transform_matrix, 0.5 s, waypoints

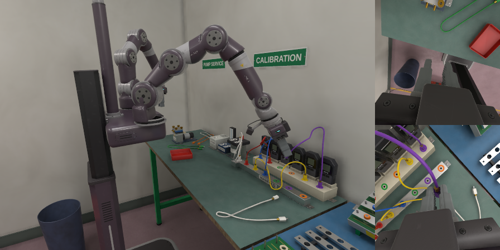R 502 -471 210, 37 -24 -90, -54 -84 0, 12. L 294 396 304, 0 0 -100, 10 -99 0, 23. Base. Camera -149 -1020 533, 40 88 -25, 91 -42 -5
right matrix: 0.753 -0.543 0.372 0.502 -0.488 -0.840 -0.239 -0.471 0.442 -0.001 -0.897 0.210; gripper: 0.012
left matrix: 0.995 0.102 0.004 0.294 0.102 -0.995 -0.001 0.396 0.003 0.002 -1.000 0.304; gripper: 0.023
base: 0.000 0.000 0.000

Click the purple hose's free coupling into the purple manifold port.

right matrix: 0.590 -0.506 0.629 0.519 -0.355 -0.862 -0.361 -0.526 0.725 -0.011 -0.689 0.167; gripper: 0.000
left matrix: 0.995 0.102 0.004 0.295 0.102 -0.995 -0.001 0.395 0.004 0.002 -1.000 0.304
